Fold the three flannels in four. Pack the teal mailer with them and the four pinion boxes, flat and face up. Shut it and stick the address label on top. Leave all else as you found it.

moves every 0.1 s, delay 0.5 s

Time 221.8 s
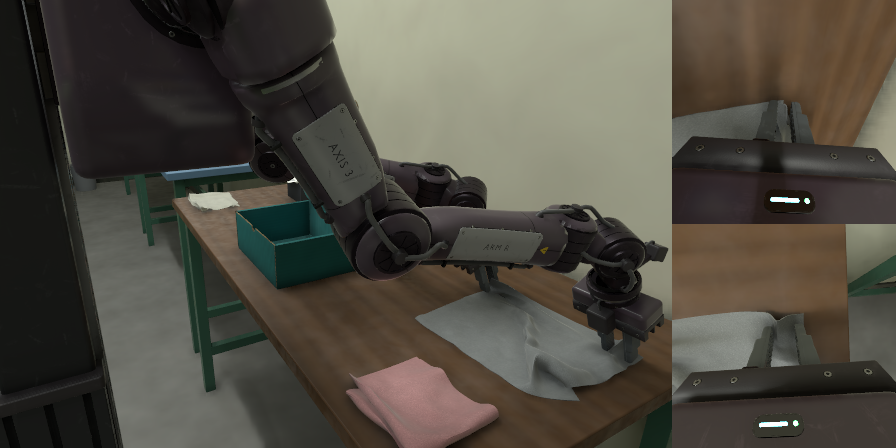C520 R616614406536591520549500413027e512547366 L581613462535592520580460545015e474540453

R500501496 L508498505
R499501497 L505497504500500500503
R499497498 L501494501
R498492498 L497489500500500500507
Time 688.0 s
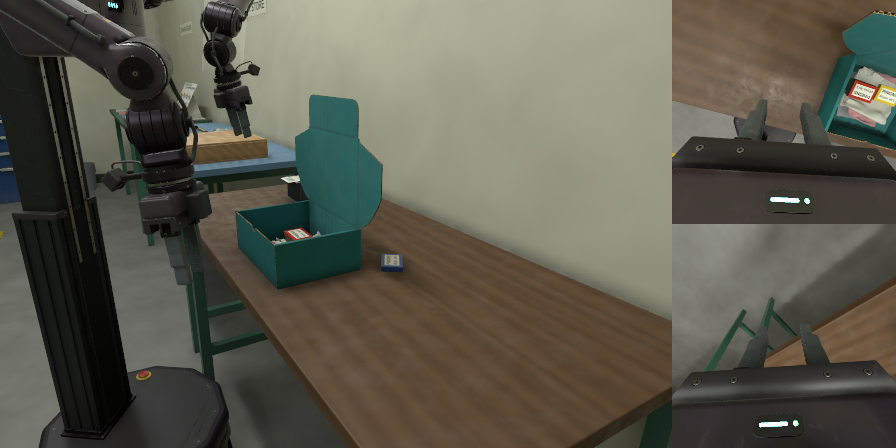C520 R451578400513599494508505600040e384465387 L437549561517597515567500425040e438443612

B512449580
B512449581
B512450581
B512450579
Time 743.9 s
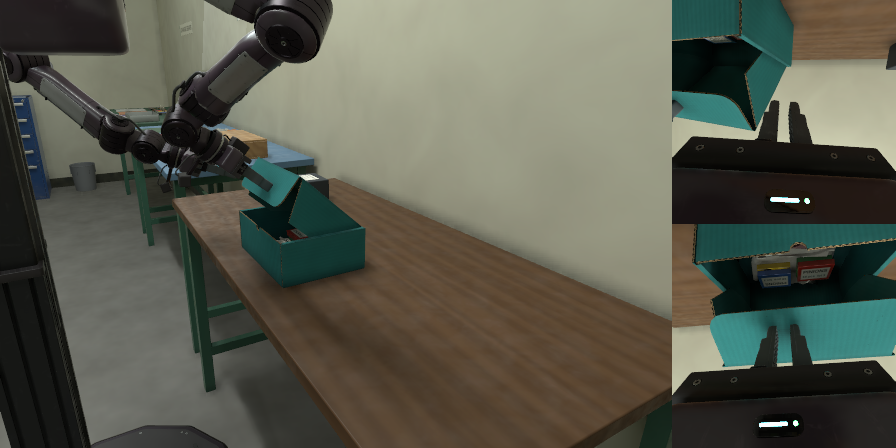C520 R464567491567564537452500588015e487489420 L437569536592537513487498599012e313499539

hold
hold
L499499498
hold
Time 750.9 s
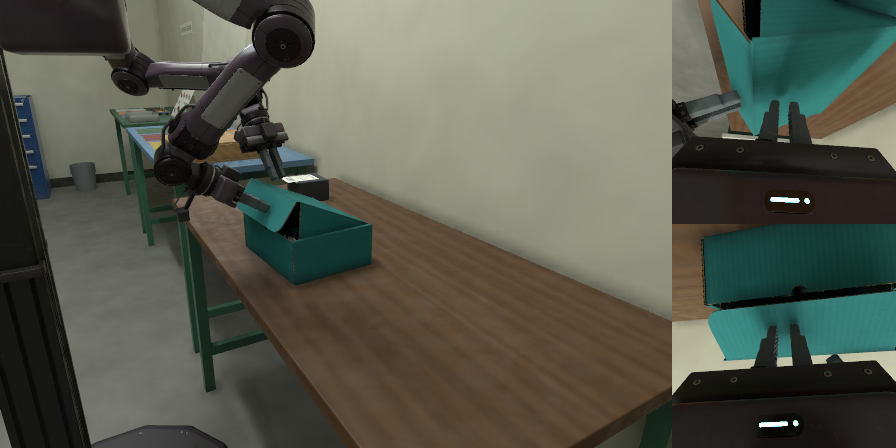C520 R462579490574553541452500588015e481491437 L467567513537584460577496563015e370508561

L511501500509513499504
L511501500510513499500
L511501501510514499506
L512501501509514499500
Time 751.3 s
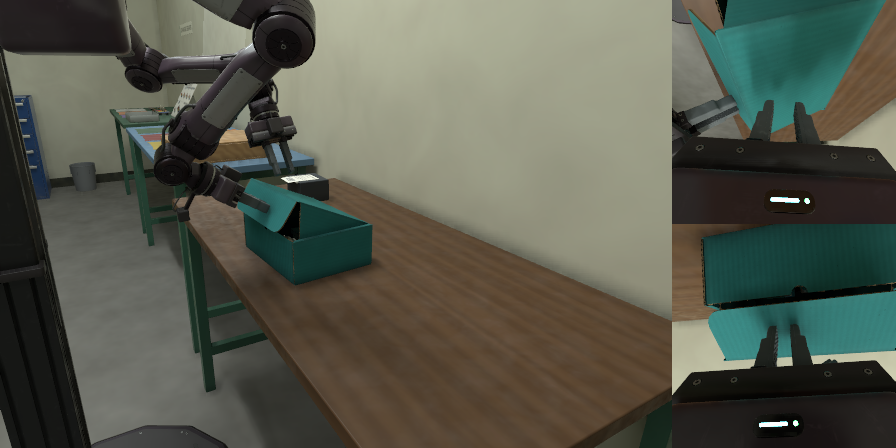C520 R462579490574553541452500588015e481491437 L471565515532588464586489549025e378506561

L513501500509514499505
L513502500510514499500
L513502500510514499505
L513502500510514499500
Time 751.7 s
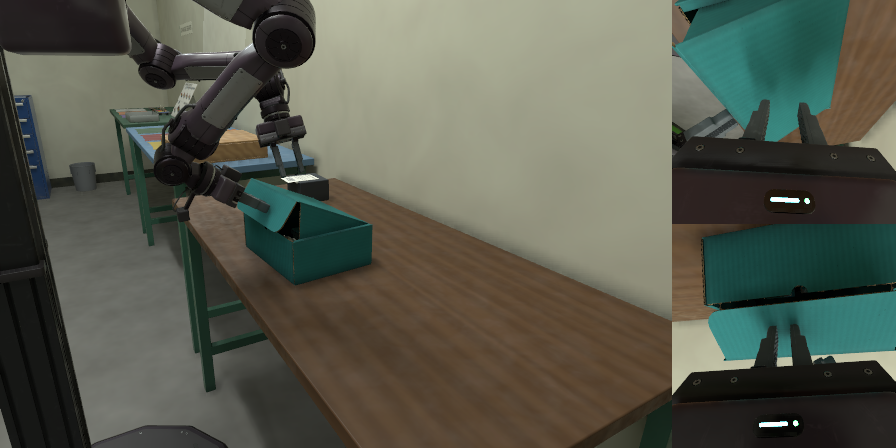C520 R462579490574553541452500588015e481491437 L476566515527592470594482528034e387504560

L513502500510514499505
L512502501510513499500
L512501501509513499504
L512502501508513499500
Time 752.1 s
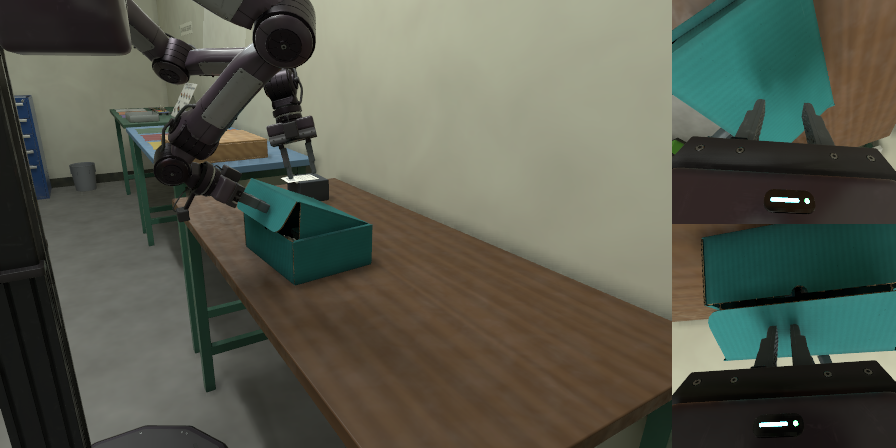C520 R462579490574553541452500588015e481491437 L482567516522595478597478504045e397501558

L512502501508512499504
L512502501509512498500
L512503501509512498504
L513505502509512499500
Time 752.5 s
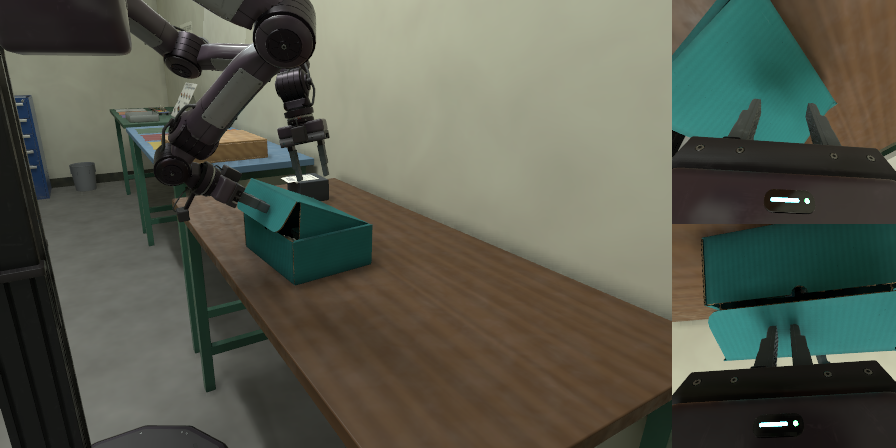C520 R462579490574553541452500588015e481491437 L488569516520597488595478480055e406497554

L514505502509513499503
L514506502509514499500
L514507502509514499504
L514508501509513499500
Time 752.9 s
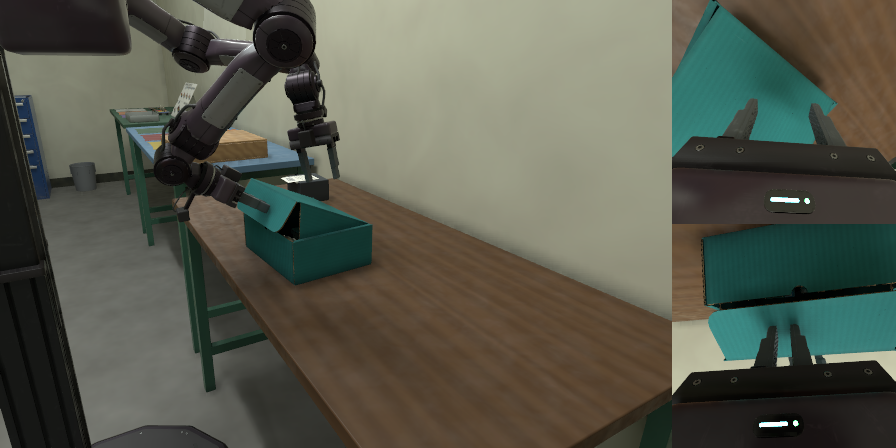C520 R462579490574553541452500588015e481491437 L494570517520598497589480458063e413494551

L513508501509512498503
L512509502508511498500
L511510502507511499504
L510510502506509499500
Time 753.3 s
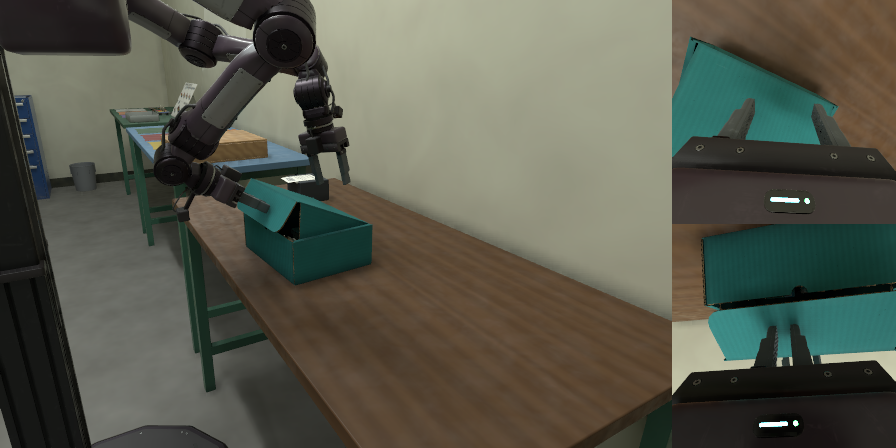C520 R462579490574553541452500588015e481491437 L500573518522597506578486439070e419491547

L509510501505507499504
L506511501503505499500
L504513501502503499500
L502516501
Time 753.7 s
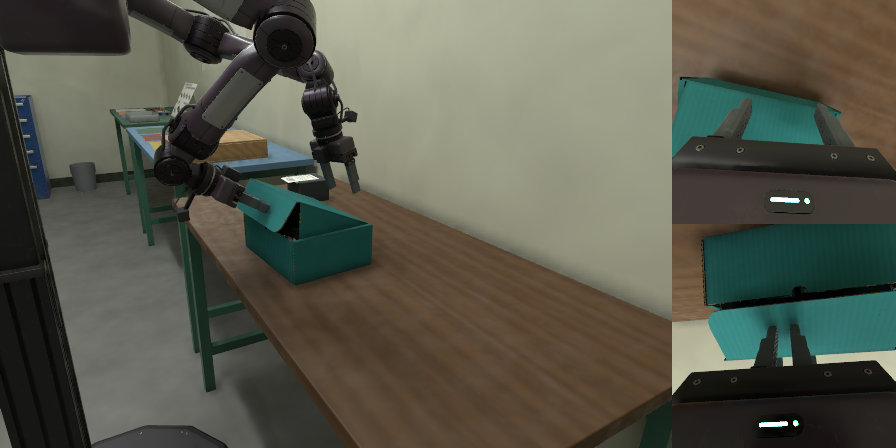C520 R462579490574553541452500587015e481491437 L507577519526596514565494424077e423489541

L501518500
L499519501500500500500
L499516500
L499509500
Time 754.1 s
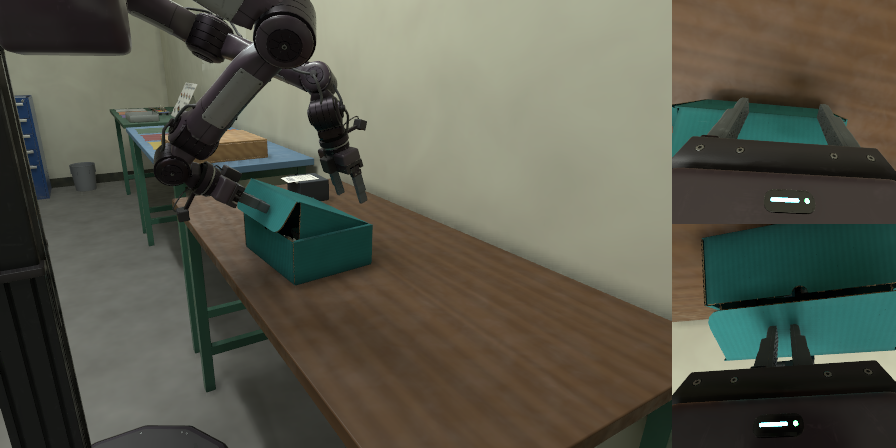C520 R462579490574553541452500587015e481491437 L511582520528594518555499417085e426489536

hold
hold
hold
hold
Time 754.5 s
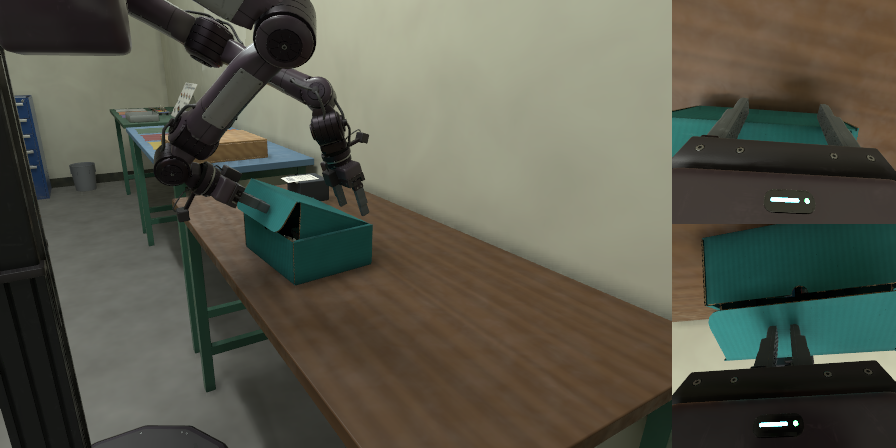C520 R462579490574553541452500588015e481491437 L512589520529594518554500416085e427492530

hold
hold
L497498500
hold
hold
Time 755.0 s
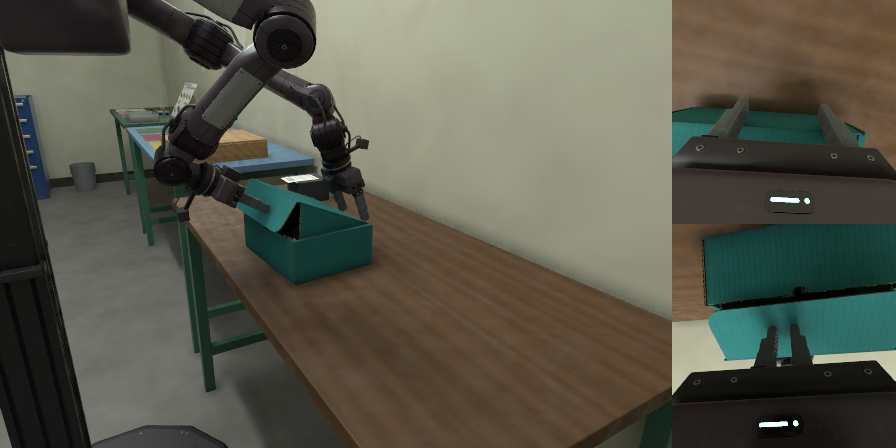C520 R462579490574553541452500588015e481491437 L512593521529594518554500416085e427492527

hold
L498501500
L498504500500499500500
L498505500
L498503499500499500500
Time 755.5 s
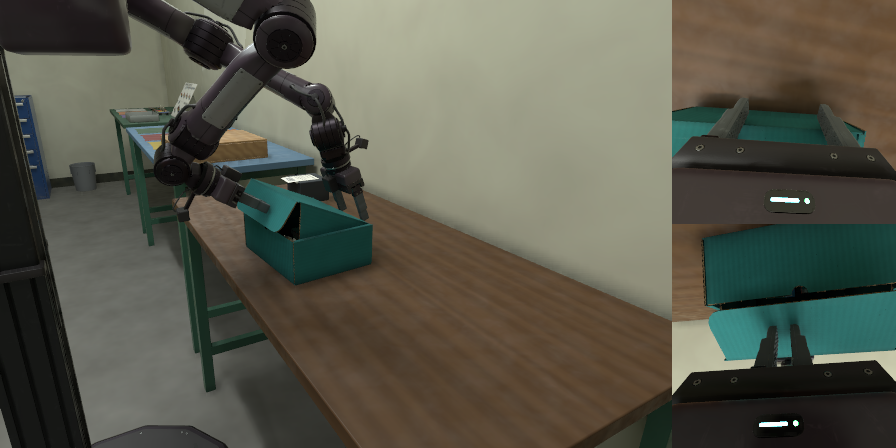C520 R462579490574553541452500588015e481491437 L512593521529594518554500416085e427492528

L496501499
L495500499
L495500499
L496500498
R500500501500498500500
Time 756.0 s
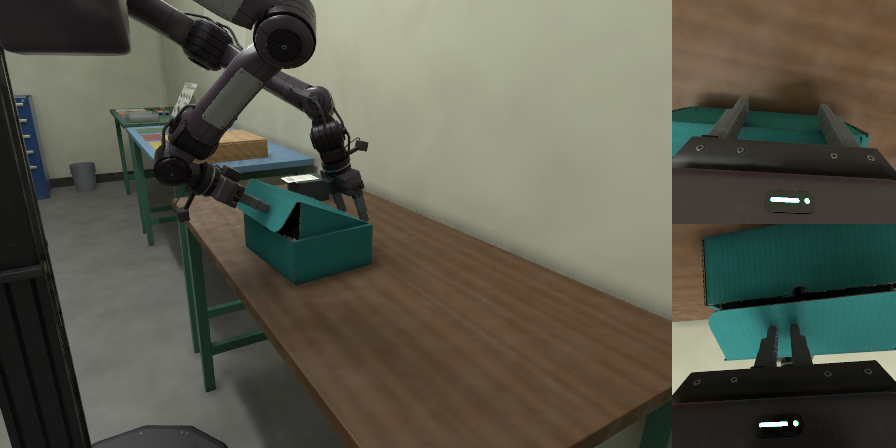C520 R462579490574553541452500588015e481491437 L512594521529594519555500417085e427493526

R500500501500496500500 L497499499
R500499501500497499500
R500499501
R501499502501500499500
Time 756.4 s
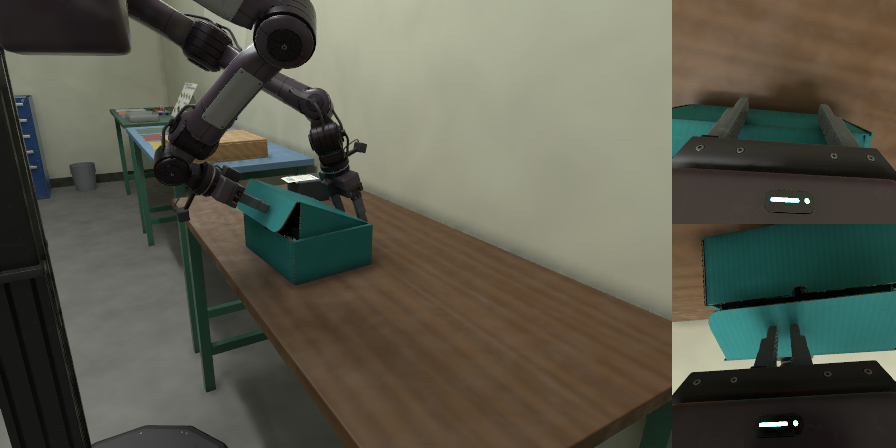C520 R462579490574553541452500588015e481491437 L511595521528594519556500417085e427494527

R502499502501500499500
R502499502
R502499502501500499500
R502499502501500498500
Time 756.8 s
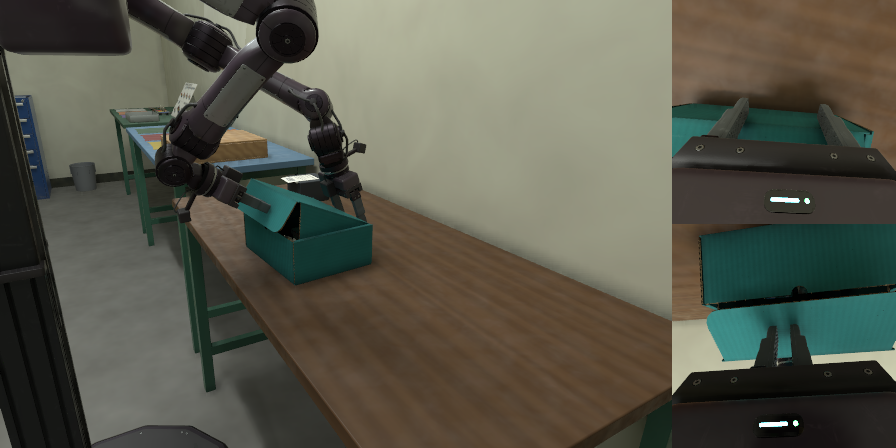C520 R462579490573553544448500586015e481489439 L511595520529594519555500417085e426494527

hold
R501499501501500499500
R502498502501500499500
R502498502
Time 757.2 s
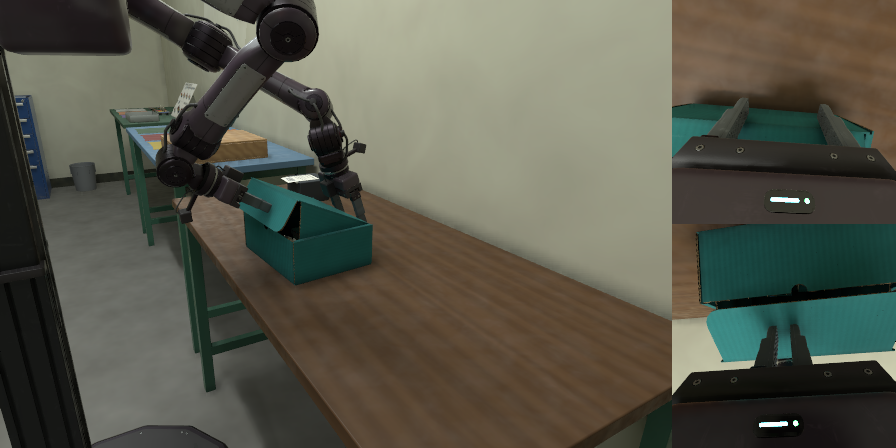C520 R463578490573552545448500585015e481488439 L511595520529594519555500417085e426494527

R502499502501501498500
R503499502
R503499502500500499500
R503499502500500499500
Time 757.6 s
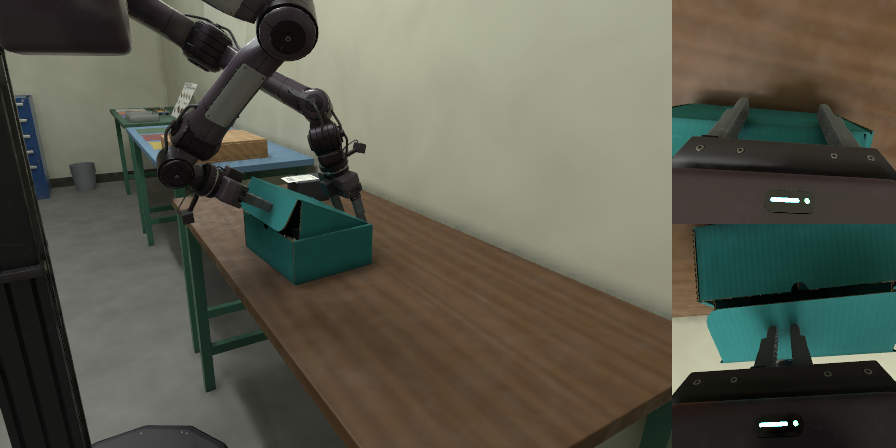C520 R464578491574550545448500585015e481488441 L511595520529594519555500417085e426494527

R503499502501500498500
hold
R503500501
R503501501500500499500
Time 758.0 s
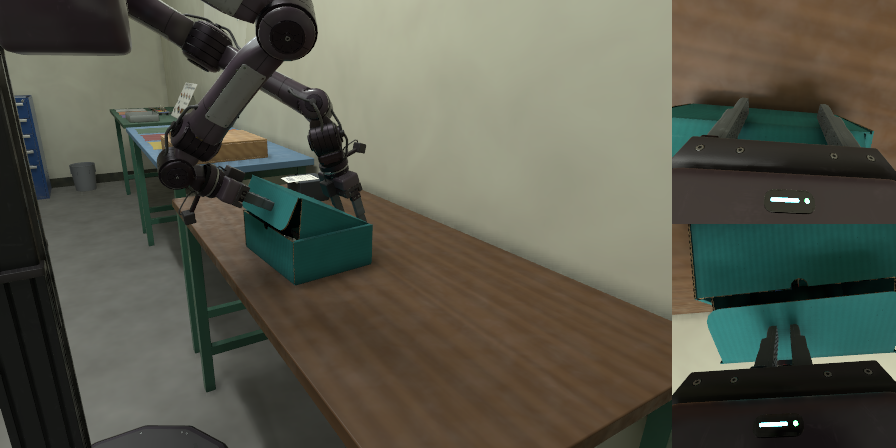C520 R465578491575548546448500586015e481488441 L511595520529594519555500417085e426494527

R503501502501500498500
hold
R502500501
R503500501500501499500
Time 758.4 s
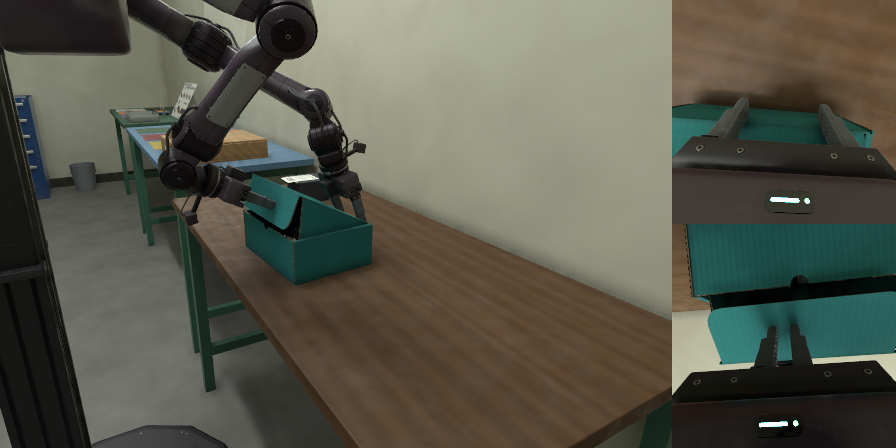C520 R465577492575547546448500585015e480487442 L511595520529594519555500417085e426494527

hold
R502501501
R502501501
hold
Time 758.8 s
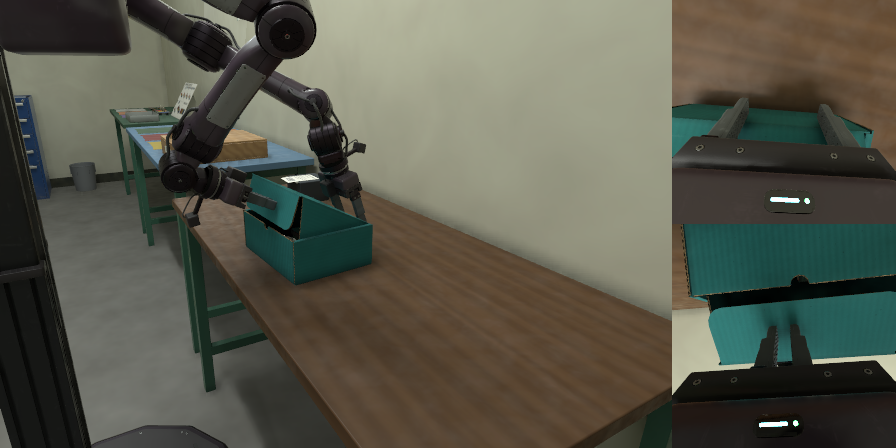C520 R466577492576545547447500585015e480487443 L511595520529594519555500417085e426494527

hold
hold
R502501501
hold
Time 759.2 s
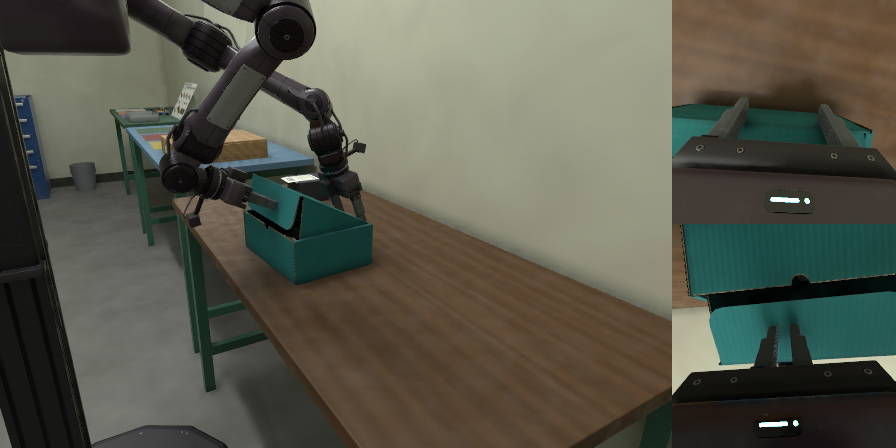C520 R466577492576544547448500585015e480487443 L511595520529594519555500417085e426494527

R502501502
R503502502
hold
R502501501
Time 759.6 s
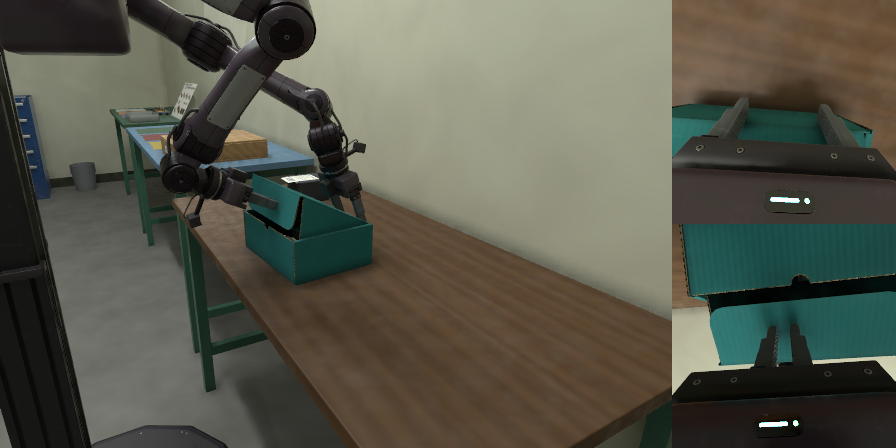C520 R466577492577544547448500585015e480487443 L511595520529594519555500417085e426494527

R502502501
R501503501501500499500
R501503500
R500503500
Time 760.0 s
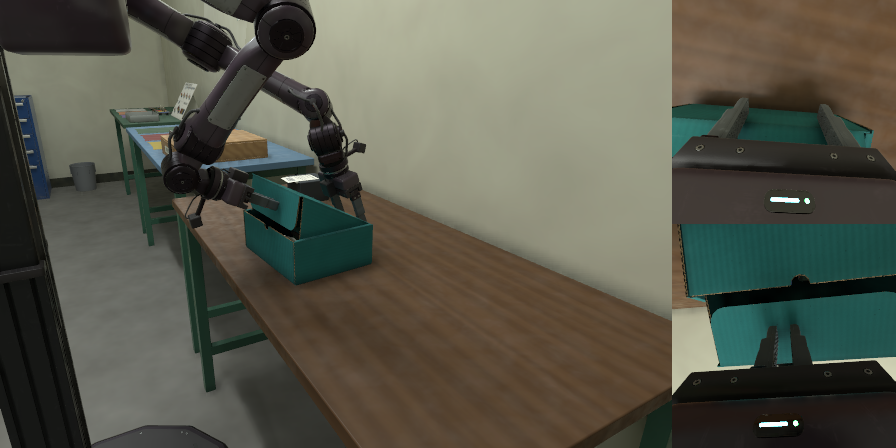C520 R467578493577544547448500585015e480487443 L511595520529594519555500417085e426494527

R500504500
R500505500500501499500
R500505500
R500505500500500499500
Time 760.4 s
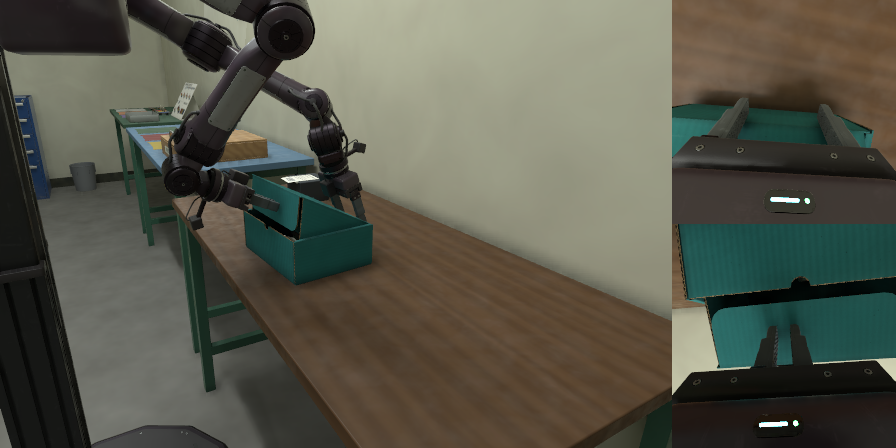C520 R467579493577543547448500585015e479487444 L511595520529594519555500417085e426494527

R500505500
R500505500
R499505500500500499500
R499505500
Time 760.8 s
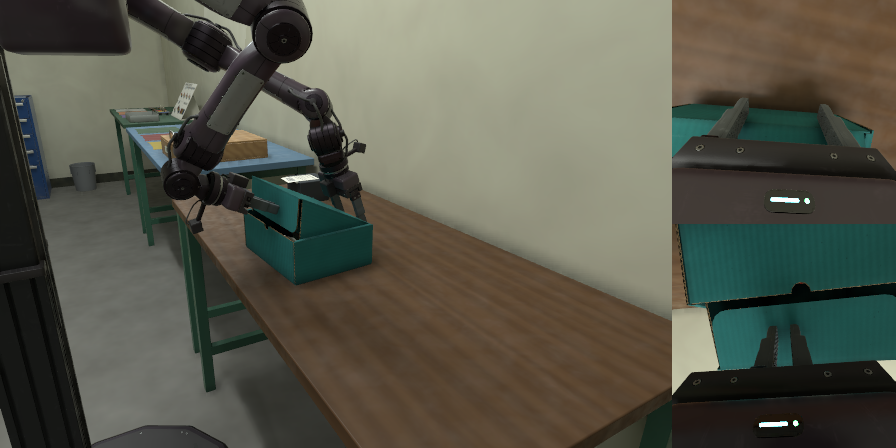C520 R467580493577542547448500586015e478489445 L511595520529594519555500417085e426494527

R499505500
R500505500
R500505500501500499500
R500505500
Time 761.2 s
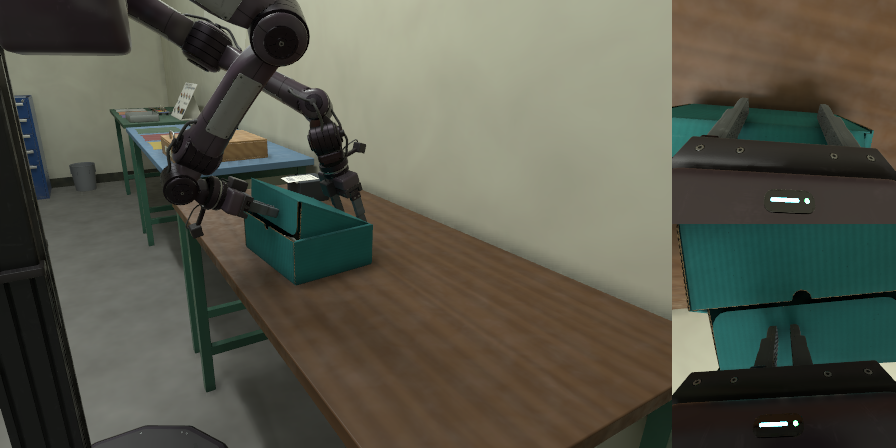C520 R467582492578541548448500585015e477490446 L511595520529594519555500417085e426494527

R500504500
R500503500
R500503500
R499503500500501499500
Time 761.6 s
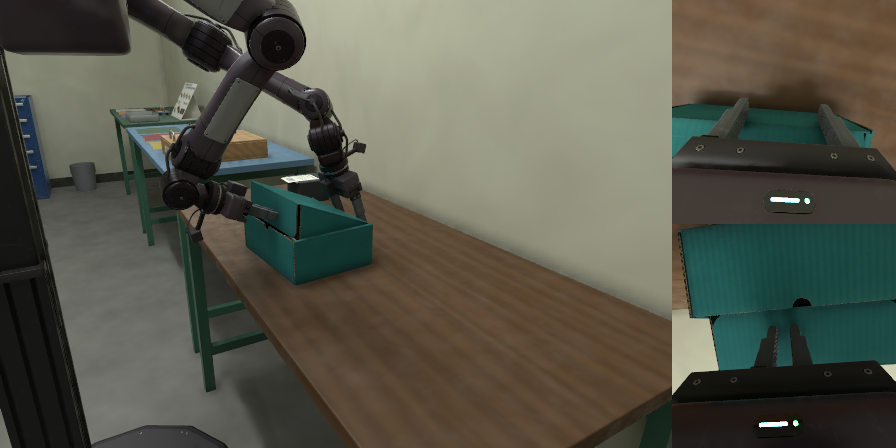C520 R466584492578540548448500585015e475492446 L511595520529594519555500417085e426494527

hold
hold
hold
L497493498
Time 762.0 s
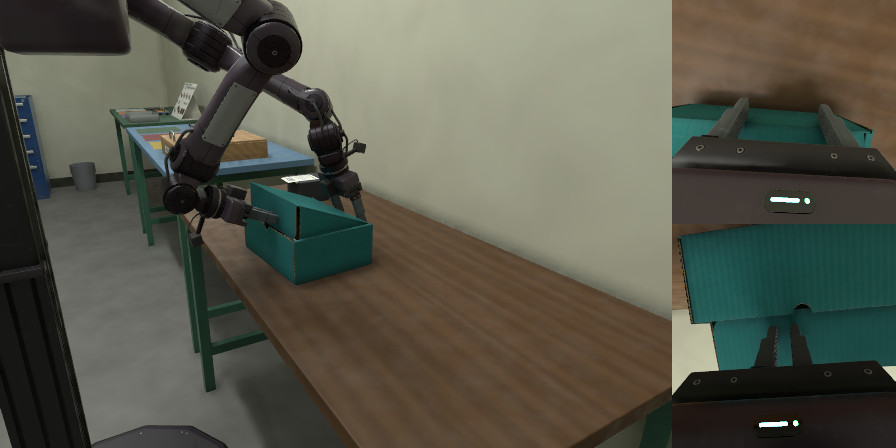C520 R466586492578539548448500585015e474493447 L511595520529594519555500417085e426494527

R500501501 L496487498
R500502501 L496482499
R500502501499501500500 L496479499
R500502500 L497481499
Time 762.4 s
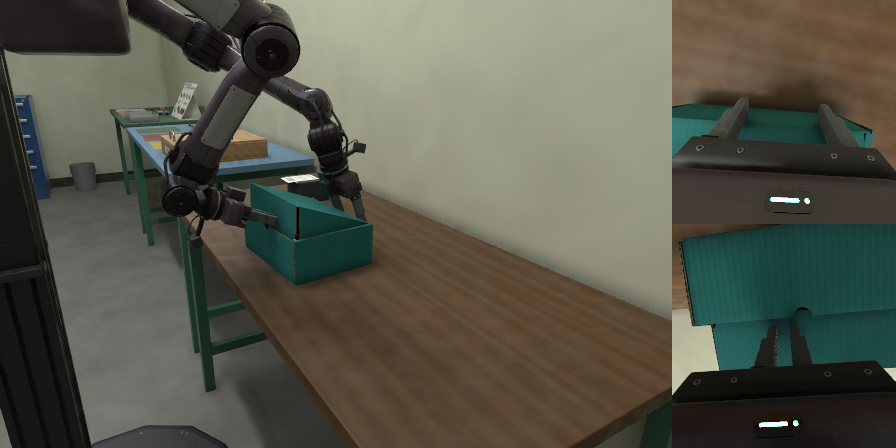C520 R466586492579539548448500586015e473494447 L511595520529594519555500417085e426494527

R500502500 L496484499
L488485497499500501500
L478484495499500502500
L469481493498500504500
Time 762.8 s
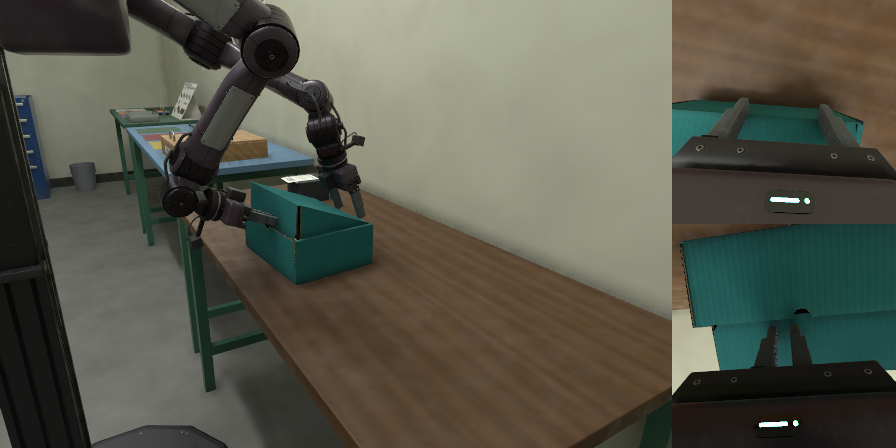C520 R466587492579539548448500586015e472495447 L510590520529594519555500417085e426492532

R499500500 L464478491497500505500
L463482489497500505500
L465488488497500505500
L469494485497500505500
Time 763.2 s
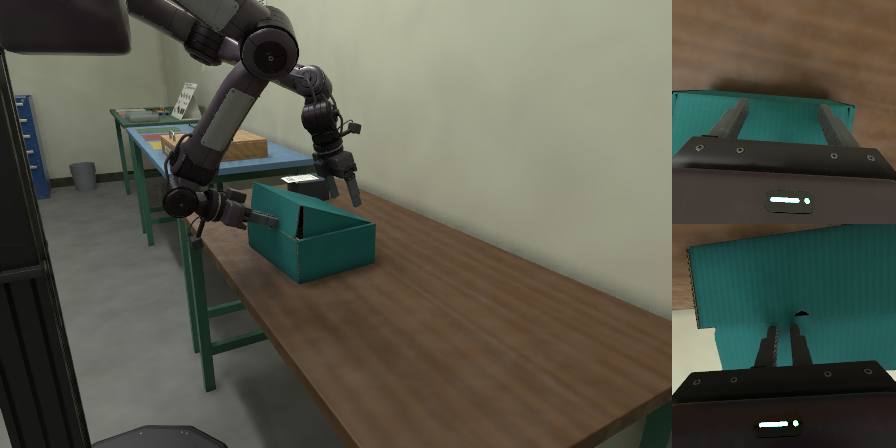C520 R466587492579539547449500586015e472495447 L506583519528594518555500417085e424490538

L473498483497500505500
L475500483497500505500e500499501
L477500484497500505500e503493502
L482500487497500504500e505492501
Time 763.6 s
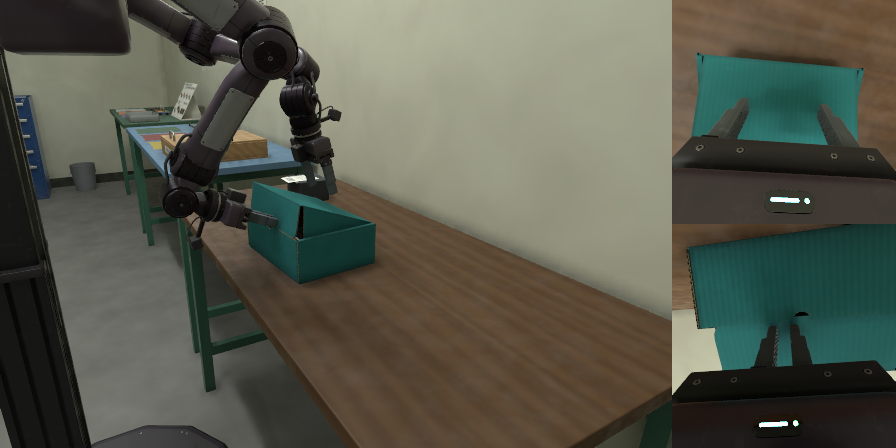C520 R466588492579539547449501586015e472495447 L491574515522597514555500417085e418490548

L486501489498500503500e505492501
L490502492e504493501
L493503494e503495500
L495505496e502497500
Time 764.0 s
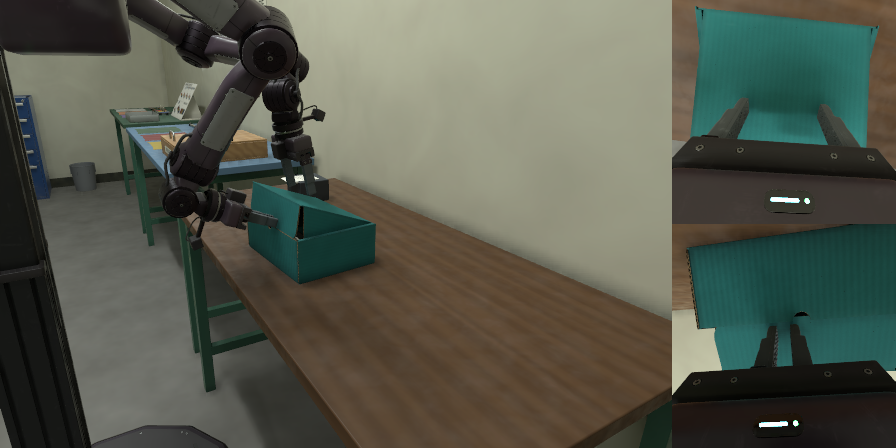C520 R466588492579539547449501586015e472495447 L479573508515598510555500417085e415492550

L495507496e502498499
L495507496e501500499
L495506497
hold
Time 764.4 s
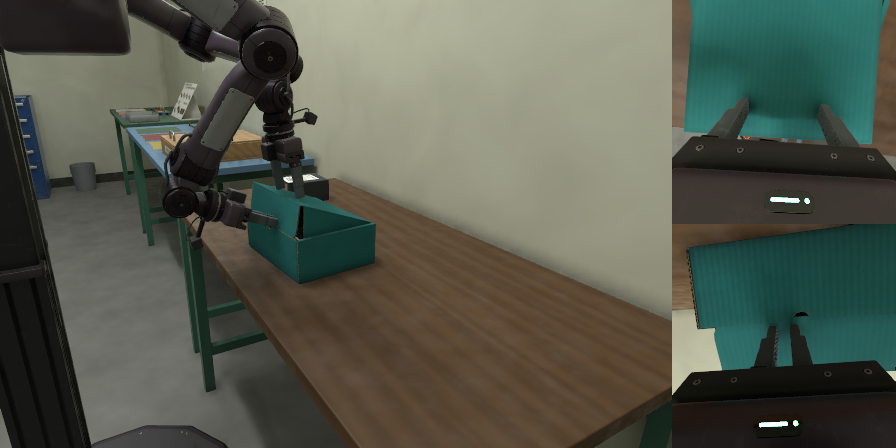C520 R466588492579539547449501586015e472495447 L474574504512599508555500417085e417488551

hold
hold
hold
R499499498499499500500 L497502498
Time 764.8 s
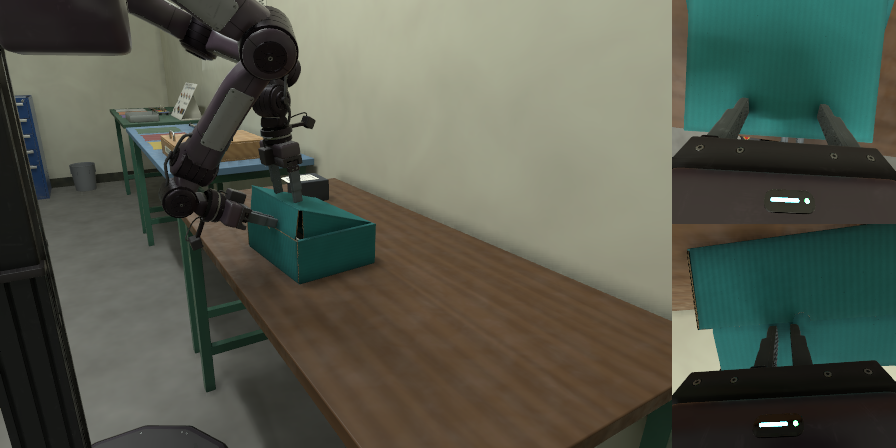C520 R466588492579540547449501586015e472495447 L473577504512599508555500417085e418487551

R499499496497498501500 L496503498
R497498494495497502500 L496503498
R496497493494497502500 L497503498
R495496492493498501500 L497503497
R496496492492498501500 L496503497
R497496492491497502500 L496503498
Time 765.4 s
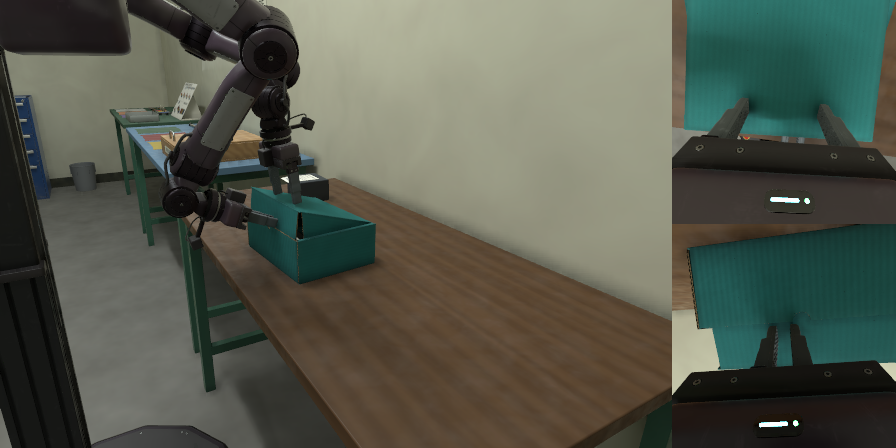C520 R466588492579540547448501586015e472495447 L472577503512599508555500417085e418488551

R499495492492497502500 L497504498
R500494492492497502500 L497504498
R502493492492496502500 L497504498
R503492490491496502500 L497504498
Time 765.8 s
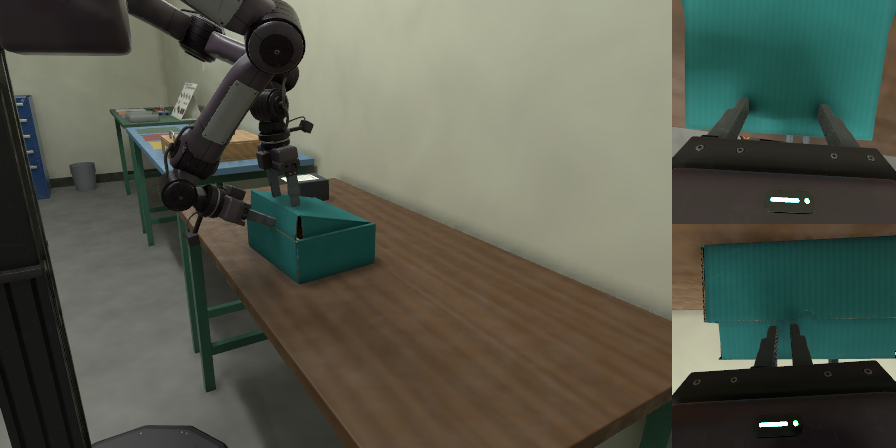C520 R465587489576546546445507583015e476493444 L472579503512599508555500417085e417488551

R503492488490496501500 L497504498
R505491486490496501500 L496504498
R506490484490495502500 L496505498
R506490484490495502500 L497505498
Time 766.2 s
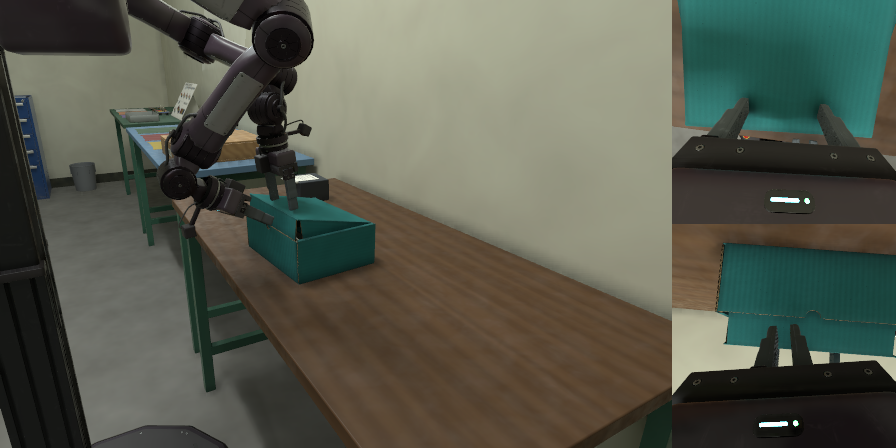C520 R464585486572554543441516579015e480490440 L471581502512599508555500417085e417489550

R506490484489495502497 L497505498
R507489483489496502500 L497504498
R507489482490496502500 L497504498
R507489482490495502500 L497504498
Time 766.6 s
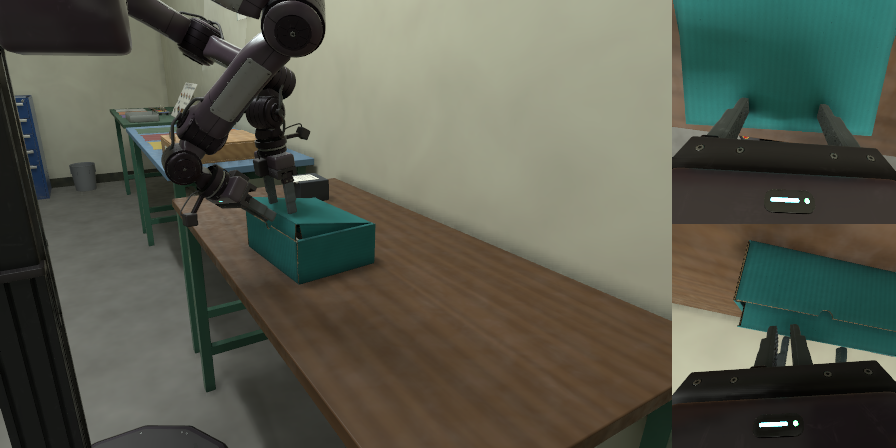C520 R466581481568562539435526572015e485486433 L470583501512599508555500417085e416490550

R506489483490495502500 L497504499
R506490485490496501500e504495479 L497504499
R506491486491497501500e503497481 L497504499
R505492487492497501500 L497504499
